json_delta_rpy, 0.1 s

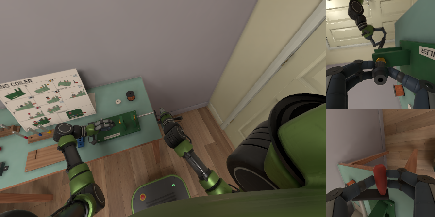R 472 -146 62, 54 -1 -84, -84 3 -54, 17, tips 0 -17 128, 12 17 129, -12 18 129. L 512 128 95, -1 -100 -1, 21 1 -98, 22, tips 0 20 130, 12 -19 130, -12 -18 130. Base. Camera 99 -22 792, 51 -17 -84, -32 -95 0

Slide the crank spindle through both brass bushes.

{"right": {"position": {"x": 0.3, "y": 2.2, "z": 0.1}, "grip": 0.02}, "left": {"grip": 0.05}}
